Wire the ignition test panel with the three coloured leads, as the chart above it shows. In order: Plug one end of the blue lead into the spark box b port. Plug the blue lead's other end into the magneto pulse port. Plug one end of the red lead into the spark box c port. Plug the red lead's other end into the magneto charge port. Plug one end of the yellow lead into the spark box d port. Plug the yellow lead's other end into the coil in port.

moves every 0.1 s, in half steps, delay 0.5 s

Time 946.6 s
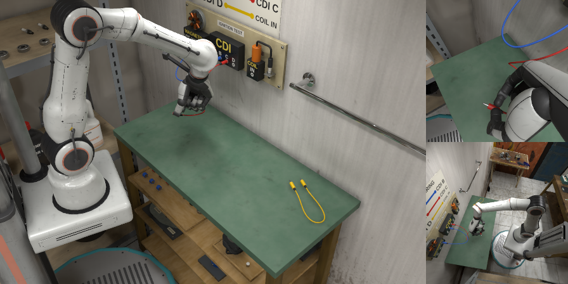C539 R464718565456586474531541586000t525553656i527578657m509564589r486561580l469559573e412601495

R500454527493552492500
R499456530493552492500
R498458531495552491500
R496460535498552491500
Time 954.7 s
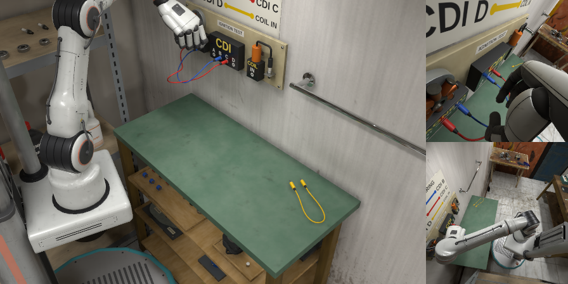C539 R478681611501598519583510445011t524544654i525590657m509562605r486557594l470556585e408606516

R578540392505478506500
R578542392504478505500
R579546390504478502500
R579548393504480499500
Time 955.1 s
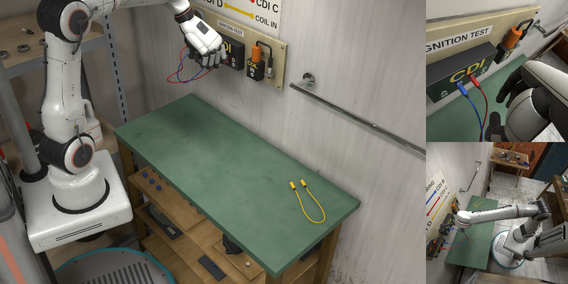C539 R492687585485597521590522463011t524544654i525590657m509562605r486557594l470556585e407601498

R579552393504480499500
R578552397506480498500
R578554397506480495500
R579556399506480492500
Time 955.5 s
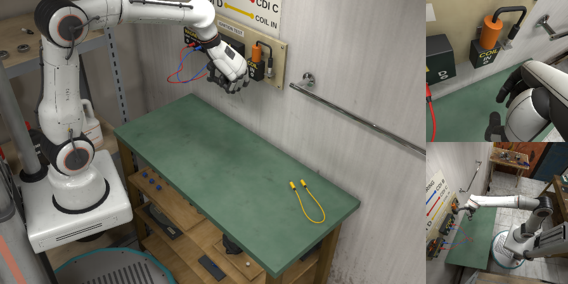C539 R509697563476594522594528481011t525544654i525590657m509562605r486557594l470556585e409600492

R577558400505478490500
R576558407505480488500
R573560410505480488500
R568560417507480486500
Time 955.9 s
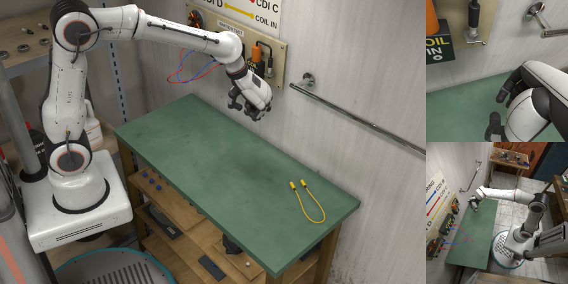C539 R525708540473593523596529498011t525544654i525590657m509562605r486557594l470556585e419602490

R563560426507480483500
R561564433508480482500
R555566444508480482500
R548570455508480479500
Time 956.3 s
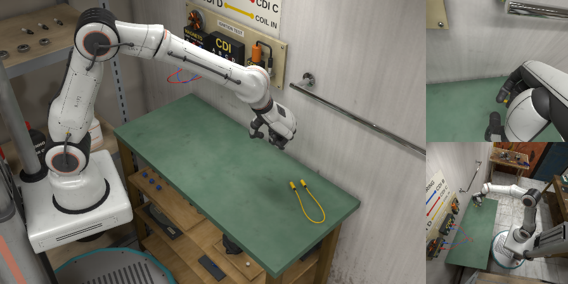C539 R542721520475594523596522515011t525544654i525590657m509562605r486557594l470556585e434608486

R542568472510480478500
R530564489510482481500
R521558503507484483500
R510546518505490488500
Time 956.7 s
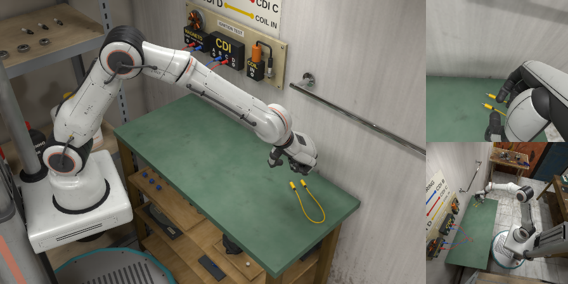C539 R555734505482595525595510530011t525544654i525590657m509562605r486557594l470556585e449617479

R503532521
R499516514
hold
hold
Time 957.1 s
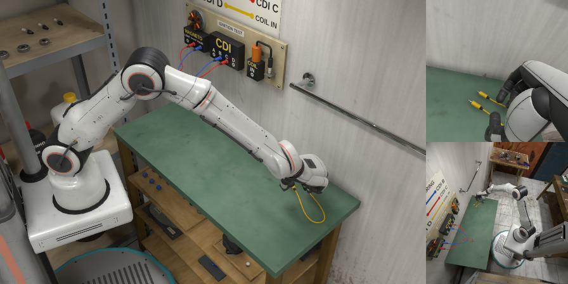C539 R562748501490595528590496544011t525544654i525590657m509562605r486557594l470556585e459627474

hold
hold
hold
R498498504
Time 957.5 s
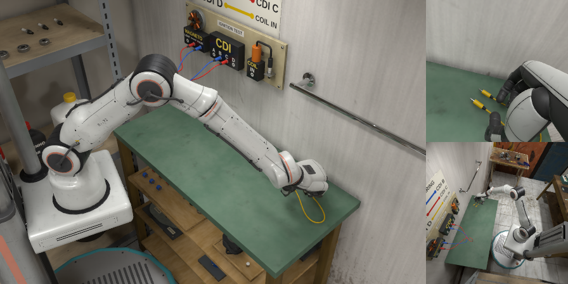C539 R563753503492595529589494545011t525544654i525590657m509562605r486557594l470556585e461629474

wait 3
R495502515502508496500t500501500i500499500
R491506529505518493500
R489508533503522492500
R491508529502522493500
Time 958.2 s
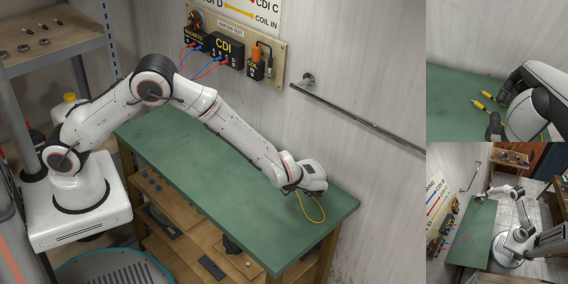C539 R563753504492595529589494545011t525544654i525590657m509562605r486557594l470556585e461629474

R493508525502518496500
R492510518502514496500
R492516509
R493524501
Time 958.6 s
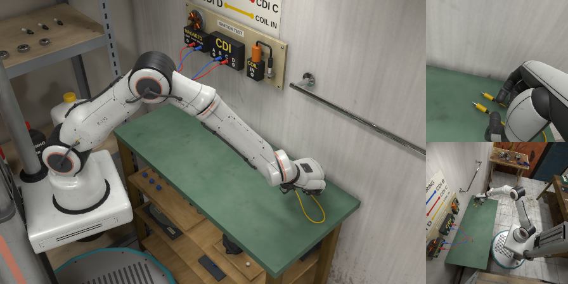C539 R563754508498595532592490537010t525545654i525589657m509562605r486557594l470556585e459627477

R493526498500500500500
R494518500
R497506500
hold
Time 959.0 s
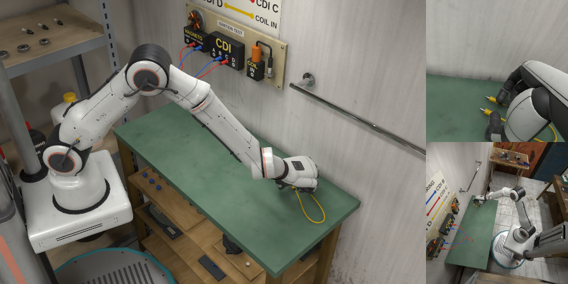C539 R562756513505594533596486525010t525545655i525589657m509562605r486557594l470556585e458625480

hold
hold
hold
hold
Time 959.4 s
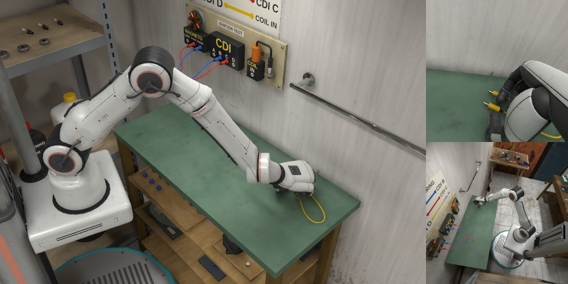C539 R561761513505594533596486525010t525545655i525589657m509562605r486557594l470556585e460627480

R499498498
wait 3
Rt500504500i500495500
hold
Rt500504500i501495500
Rt500503500i501494500
hold
Rt500503500i500494500
Rt499503500i500494500
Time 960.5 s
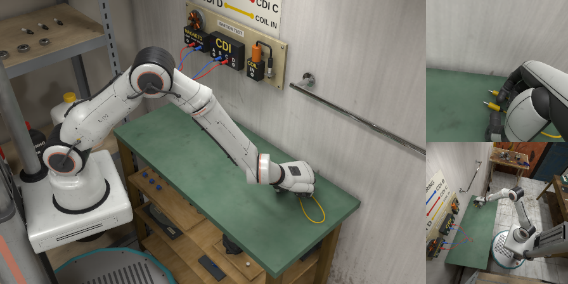C539 R561761513505594532596486525007t525547655i525587657m509562605r486557594l470556585e460627480

Rt500503500i501494499
Rt500500499i500498499
R497500500t501502498i501497497m500500499r500501498l501500499
R497502500t501504497i501495496m500500495r500500496l501500496
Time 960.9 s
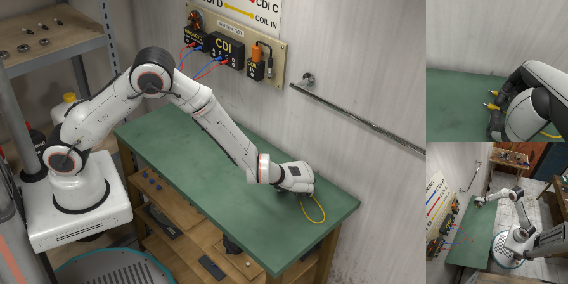C539 R561761513505594532596486525000t525550655i526581657m509562605r486557594l470556585e460627480

R499502498r500500496
R499504498t500505498i500495498m500500495r500500496l501501496
Rm500500496r500500496l501501496
Rm500500496r500500496
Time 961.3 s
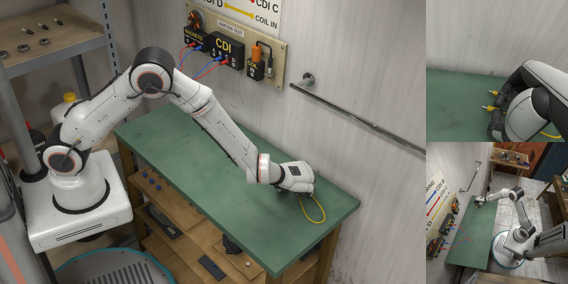C539 R561761513505594532596486525000t524551655i526578658m509562605r486557594l470556585e460627480

Rm500500496r500501496l500501497
Rm500500496r500501496l500501497
R498502501m500500496r500501496l500501497
Rm500500496r499501496l500501497
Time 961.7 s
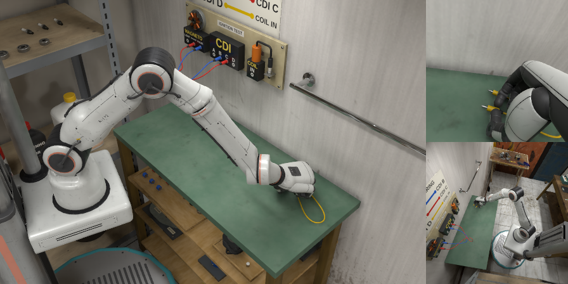C539 R561762512505594532596486525000t525551654i526577657m509562599r486557589l470556580e461628480

hold
R497502500t501505498m500501497r499502498l500501498
R497504500
hold
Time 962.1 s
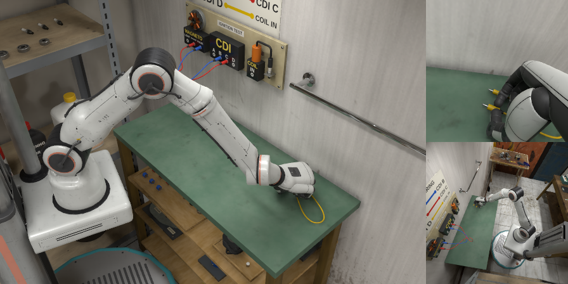C539 R561762512505594532596486525000t524551654i526577657m509562594r486558584l470558576e461628480

R497502500m500501500r500502499
hold
hold
R497482500t501511495i502490495m500500502r500500502l501499502
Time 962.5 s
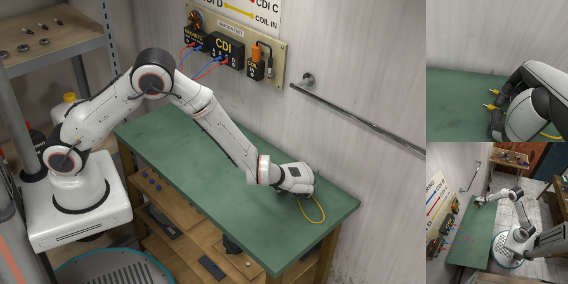C539 R561762512505594532596486525000t525551654i526577657m509563590r486559580l469559573e461628480

R498464501t503520490i504482489m500499503
R498454501500502503500t504527485i506476484m500500502
R495456504501504507500m500500499r500500499l500500499
R489452509504506510500i506475483l500501499
R483446515503510513500t504527484r499501498
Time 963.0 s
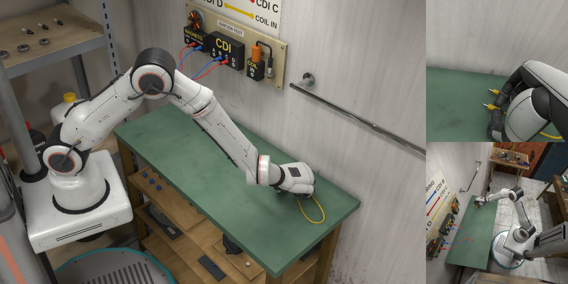C539 R561762512505594532596486525000t525551654i526577657m509564589r486561579l469559572e460627480

R477444520503512516500m500501499l500501499
R473444527503512516500
R468448531503512516500
R465448533502512517500
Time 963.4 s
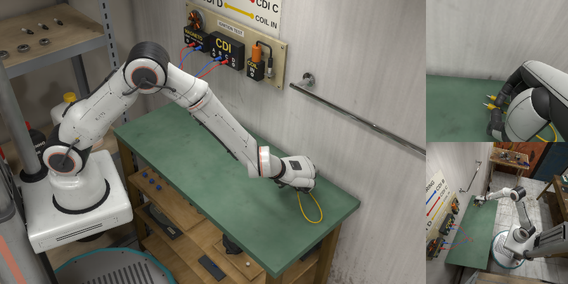C539 R560753513503594533597489523000t525552655i526577657m509563591r486560581l469559573e455622481

R461450534502512517500
R458452537503512516500
R455452540503514516500
R453452541500516516500
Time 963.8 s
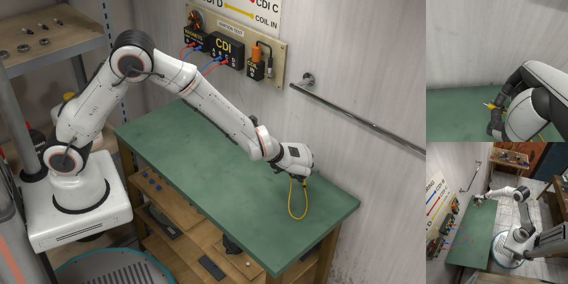C539 R555741518496593536599499513000t525552655i526577657m509564589r485561580l468560572e446615484

R452452542500516516500
R449452545500516516500
R446452547500516516500
R446452550499518514500
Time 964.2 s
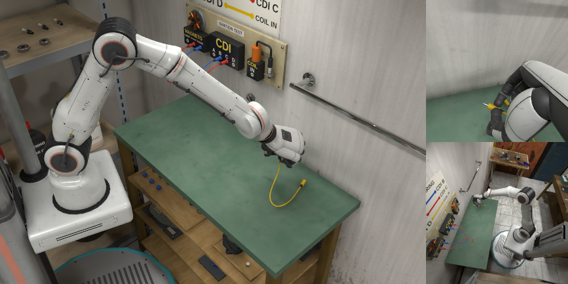C539 R547731526489591539599510503000t525553655i526577657m509564589r485561580l468560572e436609486

R443452550498520513500
R440450553498522513500
R435448557496524511500
R429446562495526512500
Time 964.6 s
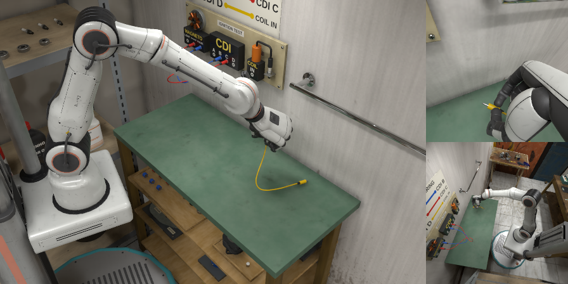C539 R536721535485590541597520490000t525553655i526577657m509564589r485561580l468560572e424604489

R424444564494530511500
R417440570492534507500
R411438575493536504500
R411440575491536502500
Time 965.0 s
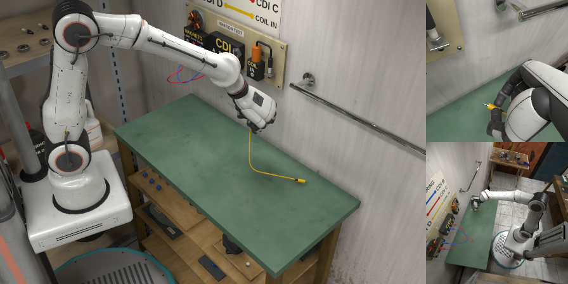C539 R524710547485589543593528474000t525553655i526577657m509564589r485561580l468560572e413600489

R416446571491534502500
R427456562493530501500
R443468547496524501500
R460478533497516500500
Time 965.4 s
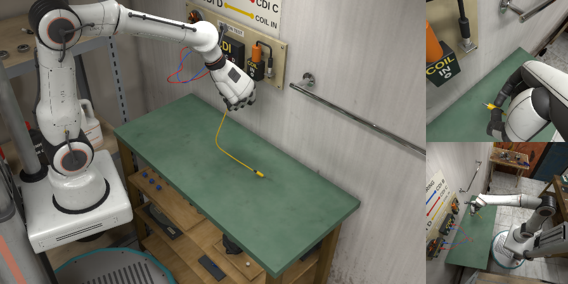C539 R508698561492591542582529451000t525553655i526577657m509564589r485561580l468560572e403599488

R479488516498508501500
hold
R499500498
hold
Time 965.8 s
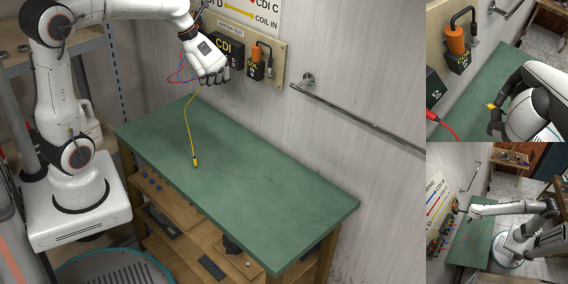C539 R492686576506593537566524429000t525553655i526577657m509564589r485561580l468560572e402599491

hold
hold
R497500497
R499500496
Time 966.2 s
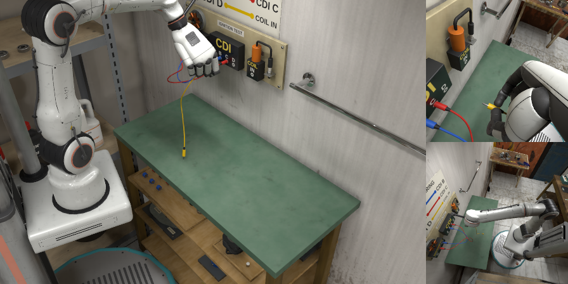C539 R489685578507593535563523426000t525553655i526577657m509564589r485561580l468560572e402599493

hold
hold
hold
hold
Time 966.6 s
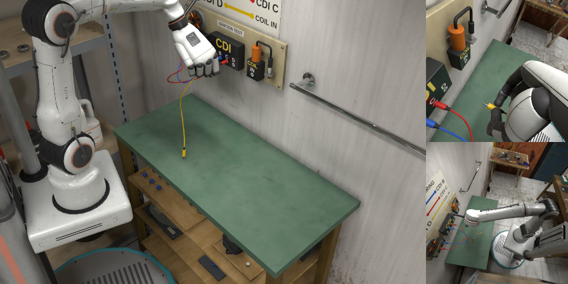C539 R489685578506593536563524426000t525553655i526577657m509564589r485561580l468560572e402599493

R518510514
R538522531
R548528540500502503500
R550520539
R542512532
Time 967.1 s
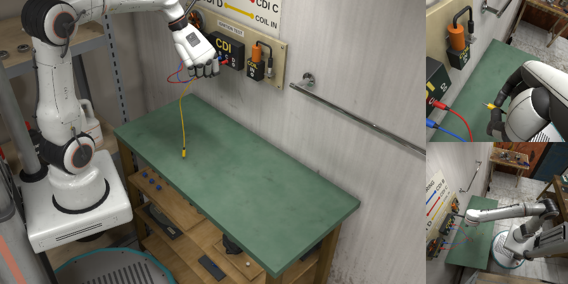C539 R489685578506593536563524426000t525553655i526577657m509564589r485561580l468560572e402599493

R532506525
R526502520
R522500516
R515498511
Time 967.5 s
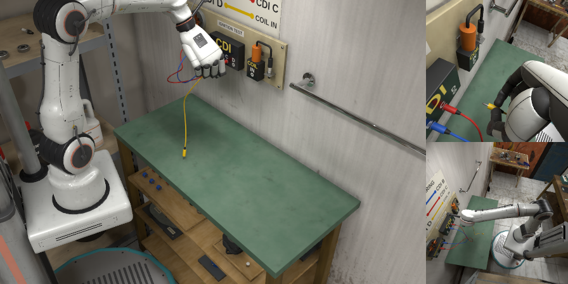C539 R497690585505594535562524426000t525553655i526577657m509564589r485561580l468560572e410602503

R512498508
R508498506
R507498505
R507496505
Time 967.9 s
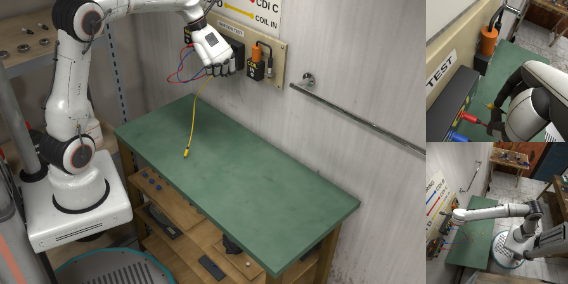C539 R504692591505594535562524426000t525553655i526577657m509564589r485561580l468560572e415605509

R508496503
hold
hold
hold
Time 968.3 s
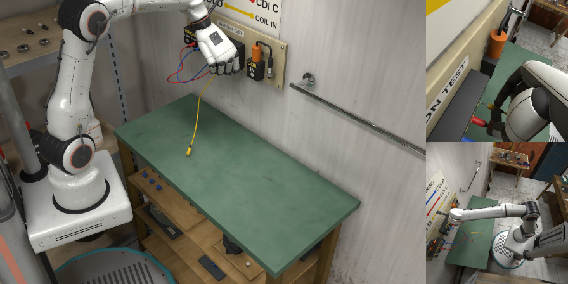C539 R507692593505593535562524426000t525553655i526577657m509564589r485561580l468560572e417606511

R497498497
R492498491
R488500486
R487498485
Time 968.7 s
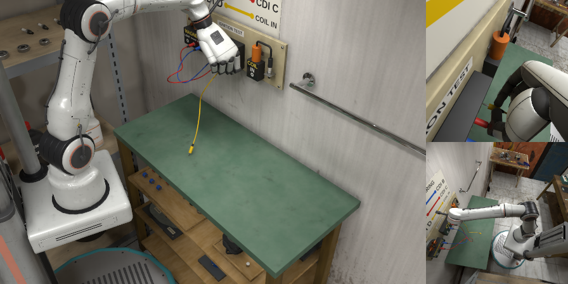C539 R507691594505593535562525426000t524553654i526578657m509564589r485561580l468560572e417607512

hold
R495498494
hold
hold
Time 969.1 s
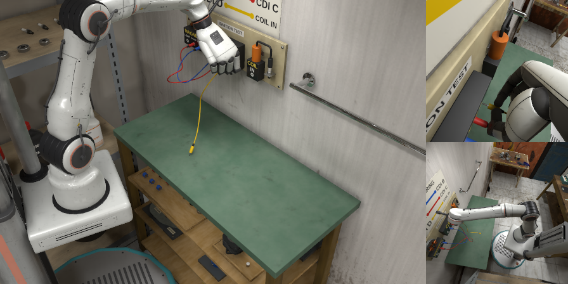C539 R507692593506593536562525426000t524553654i526577657m509564589r485561580l468560572e416606510

hold
hold
hold
R500496497
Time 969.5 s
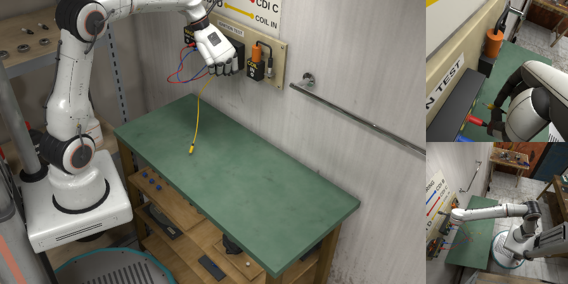C539 R505692591506593536562525426000t524553654i526577657m509564589r485561580l468560572e415605509

hold
hold
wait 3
R503498500
R508500503
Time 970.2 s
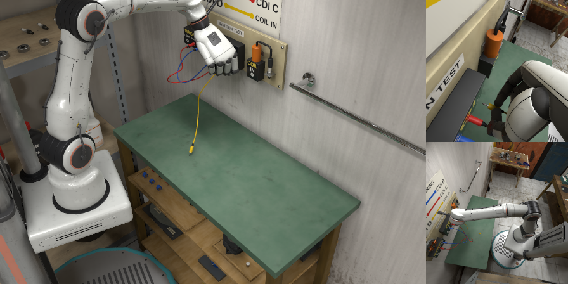C539 R505691591506593536562525426000t524553654i526577657m509564589r485561580l468560572e415605509

R510500505
R510500505
R510498505
R508498503
hold
R505498503
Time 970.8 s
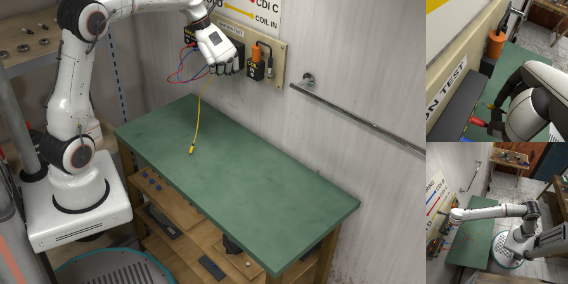C539 R507692593505593535562525426000t524553654i526577657m509564589r485561580l468560572e416606510

hold
hold
hold
R497498497
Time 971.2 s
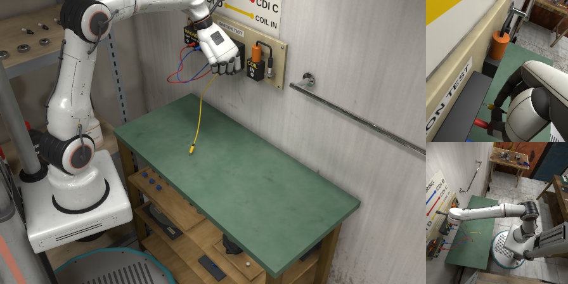C539 R508692593505593535562525426000t524553654i526578657m509564589r485561580l468560572e417607511

R492498491
R487500488
R485498486
hold
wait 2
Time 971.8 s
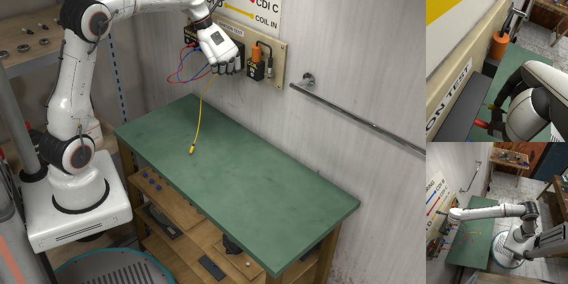C539 R507692593506593536562525426000t524553654i526578657m509564589r485561580l468560572e417606511

R499498496
hold
hold
R501494502499500498500
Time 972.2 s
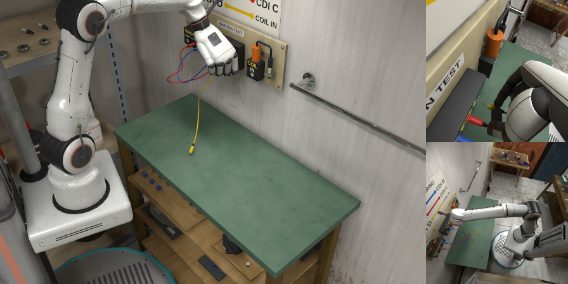C539 R505692591506593536562525426000t524553654i526577657m509564589r485561580l468560572e415605509

R504490505499502498500
R504492505
R505496503
R505496503
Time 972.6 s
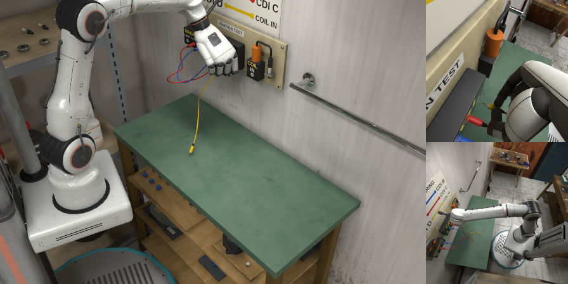C539 R505692591506593536562525426000t524553654i526577657m509564589r485561580l468560572e415605509

R507496502
R507498502
R505498503
hold
